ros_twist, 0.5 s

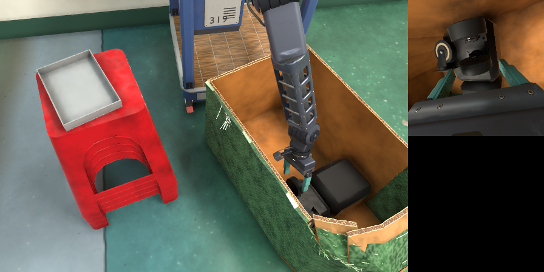R 873 67 269, 36 0 -93, -89 -31 -34, 92. Camera 1332 -374 1389, -53 10 -84, 17 99 2

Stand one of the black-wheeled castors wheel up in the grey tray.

twist: {linear: {x: 0.023, y: -0.001, z: -0.055}, angular: {x: 0.00, y: 0.01, z: -0.01}}
gripper: {position: 0.092}
